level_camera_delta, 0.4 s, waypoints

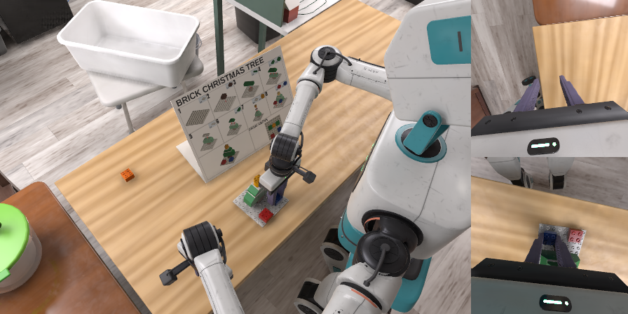R 124 972 533, 0 100 0, -69 0 -72, 31. L -69 899 257, 0 100 0, -72 0 70, 54. Base. Camera 1001, 0 82 58, 100 0 0

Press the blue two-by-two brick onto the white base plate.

R500504500500500500491 L500501500 B500500500
